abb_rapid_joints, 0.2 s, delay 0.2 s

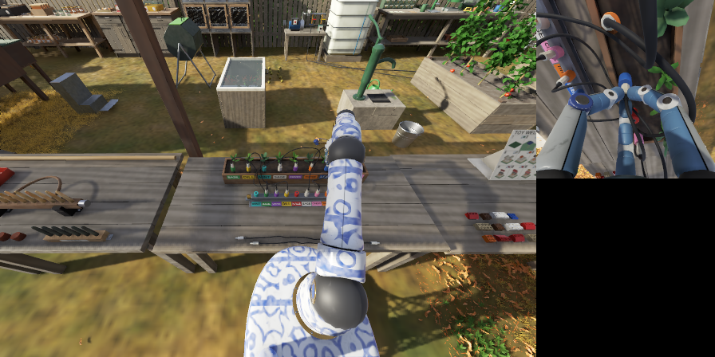R joints 10 63 -15 49 14 69 20, 668 -171 156, 1 -1 -100, 75 -66 1, 6, tips 0 -11 146, 10 5 147, -10 6 147. Torso joints 586. Base. Head 0 51. Camera 15 151 825, 63 0 -78, 0 -100 0
MoveAbsJ [9.5,62.9,-15.0,49.2,14.0,68.6,20.1], vmax, fine, tool0;
g_MoveTo 6.4;
Set_thumb [0.0,-10.8,146.3];
Set_index [9.9,5.5,146.6];
Set_middle [-10.0,5.7,146.7];
Set_torso [586.2];
Set_base [0.0,0.0,0.0];
Set_head [-0.3,51.1];

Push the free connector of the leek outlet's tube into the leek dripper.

MoveAbsJ [9.6,64.3,-14.8,48.7,14.1,67.9,20.1], vmax, fine, tool0;
g_MoveTo 0.0;
Set_thumb [0.0,-6.3,143.9];
Set_index [1.9,1.1,142.6];
Set_middle [-1.8,0.9,142.5];
Set_base [0.1,0.1,0.0];
Set_head [-0.2,51.1];
